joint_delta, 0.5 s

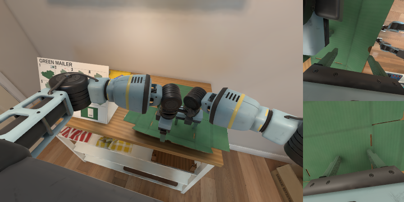R joints 98 15 -95 78 75 -77 64, 547 -54 16, 11 0 -99, 1 -100 0, 80. L joints 102 18 -95 95 80 -84 -15, 463 38 58, 2 1 -100, -100 5 -2, 92. Torso joints 461. Base. Head 15 44. Camera 155 22 533, 70 19 -69, 26 -97 0

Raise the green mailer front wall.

R489503498498500513496499 L507542492600492500569498 T499
